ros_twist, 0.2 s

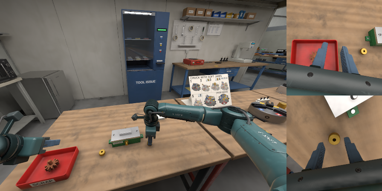R 458 -129 51, 1 0 -100, 96 -26 1, 44. L 437 285 166, 65 -14 -75, -21 -98 0, 30. Base. Camera 119 -19 505, 87 -19 -46, -21 -98 0

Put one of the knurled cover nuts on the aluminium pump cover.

right_twist: {linear: {x: 0.000, y: 0.000, z: 0.000}, angular: {x: 0.01, y: 0.01, z: 0.04}}
right_gripper: {position: 0.044}
left_twist: {linear: {x: 0.000, y: 0.000, z: 0.000}, angular: {x: 0.00, y: 0.00, z: 0.00}}
left_gripper: {position: 0.030}
cmd_vel: {linear: {x: 0.000, y: 0.000}, angular: {z: 0.00}}
